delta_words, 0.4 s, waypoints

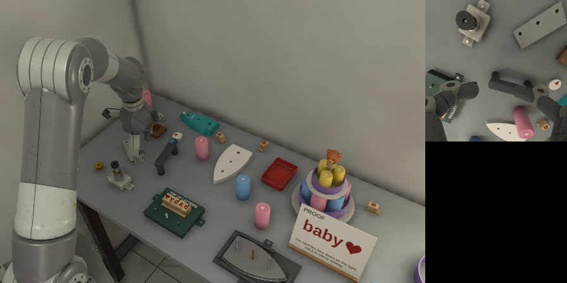R -262 870 871, 0 100 2, 15 -2 99, 49, tips 0 -37 159, 30 124 158, 0 35 161, -30 125 157. Base. Camera 996, -4 70 71, 100 5 0

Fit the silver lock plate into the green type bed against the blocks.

R left 19 away 27 ccw 34 open 1t500499500i500501499m500500500r500500501 B500500500
